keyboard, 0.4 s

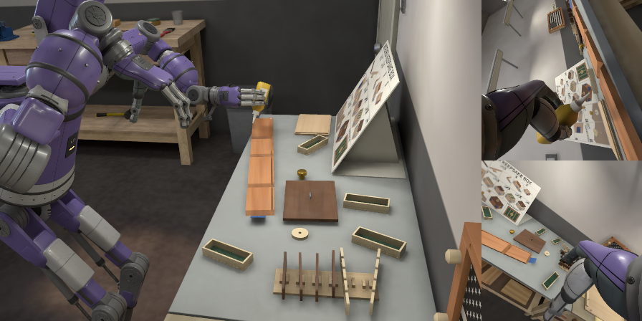R -188 348 881, 0 100 0, 98 0 -21, 96, tips 15 -12 123, 21 106 124, 4 106 125, -13 107 122. L 31 541 1470, 96 18 20, -25 34 91, 28, tips 15 -23 124, 21 -65 126, 4 -67 125, -13 -66 122. Base. Camera 1507, -3 46 89, 100 6 0

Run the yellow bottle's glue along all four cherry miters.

L> a2 f20 s47 x15
